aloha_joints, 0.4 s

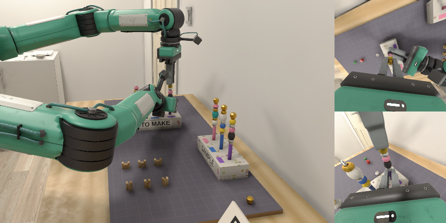R joints 79 18 -91 86 -131 22 -146, 713 140 84, 50 76 -41, 83 -55 -1, 8. L joints 102 24 -96 69 -79 93 -163, 715 143 180, 0 -1 -100, -48 -88 1, 15. Torso joints 549. Base. Camera 497 -869 450, 19 92 -35, 98 -20 0
[1.783, 0.413, -1.668, 1.209, -1.384, 1.624, -2.853, 0.13, 1.371, 0.312, -1.593, 1.494, -2.291, 0.381, -2.548, 0.08, 0.549, 0.000, 0.000, 0.000]

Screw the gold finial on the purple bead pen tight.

[1.787, 0.411, -1.672, 1.202, -1.379, 1.627, -2.959, 0.00, 1.366, 0.313, -1.589, 1.494, -2.298, 0.377, -2.546, 0.00, 0.549, 0.000, 0.000, 0.000]
